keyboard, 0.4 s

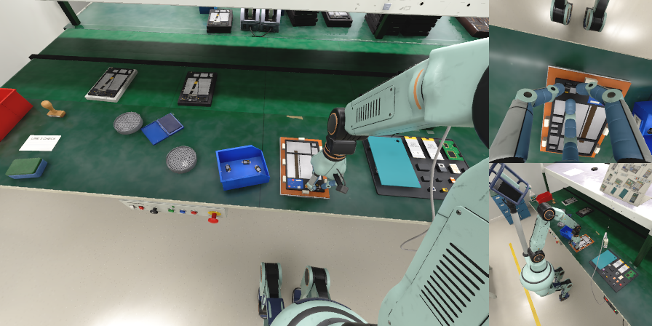R 238 587 289, 1 99 -10, -91 5 40, 23, tips 0 -20 147, 17 9 146, -17 10 147. Base. Head 5 58. Camera 636, 0 85 53, 100 0 0

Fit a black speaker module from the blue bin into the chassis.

> a2 f10 k2 e9 x1
